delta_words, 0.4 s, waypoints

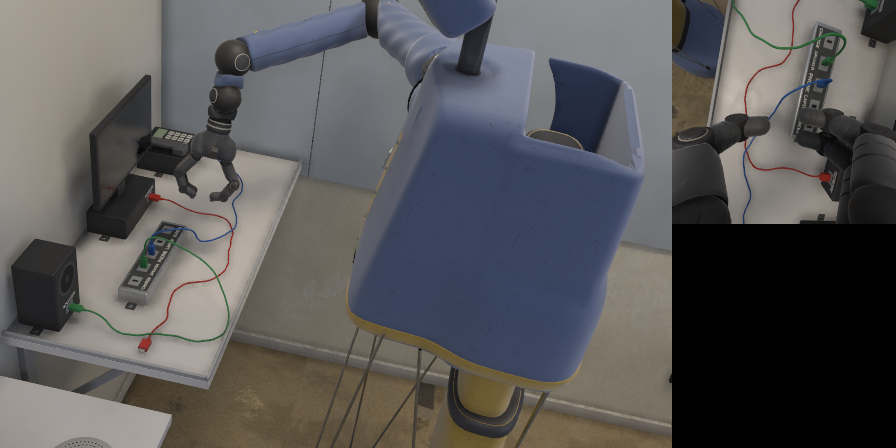R -195 1107 1652, -15 95 -27, -99 -15 1, 31, tips 0 -28 159, 15 26 160, -15 26 160. Base. Camera 1289, 7 57 82, 99 -13 0

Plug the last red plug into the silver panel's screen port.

R right 11 up 9 near 56 tipaway 8 ccw 24 tipleft 9 open 1t500499500i500500500m500500500 B500500500
